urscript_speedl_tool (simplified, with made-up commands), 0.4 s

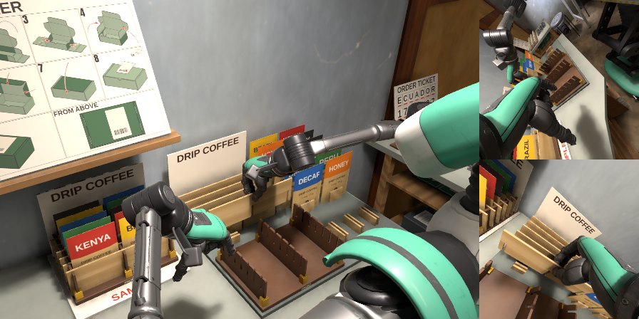R 45 640 884, -7 99 11, -57 -13 81, 0, tips 15 40 124, 23 54 125, 6 54 125, -10 42 57, -22 42 51. L -53 601 611, -10 98 15, -82 1 -58, 72, tips 15 12 123, 15 -105 124, 6 -44 75, -10 -40 66, -21 -39 59. Base. Camera 784, 1 52 85, 100 -2 0

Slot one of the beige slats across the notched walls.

right: speedl(in_tool([-0.001, -0.157, -0.087, 0.01, 0.00, 0.00]), a=5)
right: rq_move(254)
right: set_thumb([0.000, 0.000, 0.000])
right: set_index([0.000, 0.000, 0.000])
right: set_middle([0.000, 0.000, 0.000])
right: set_ring([0.000, 0.000, 0.000])
right: set_little([0.000, 0.000, 0.000])
left: speedl(in_tool([0.000, 0.000, 0.000, 0.00, 0.00, 0.00]), a=5)
left: rq_move(65)
left: set_thumb([0.000, 0.000, 0.000])
left: set_index([0.000, 0.000, 0.000])
left: set_middle([0.000, 0.000, 0.000])
left: set_ring([0.000, 0.000, 0.000])
left: set_little([0.000, 0.000, 0.000])
set_base([0.000, 0.000, 0.000])
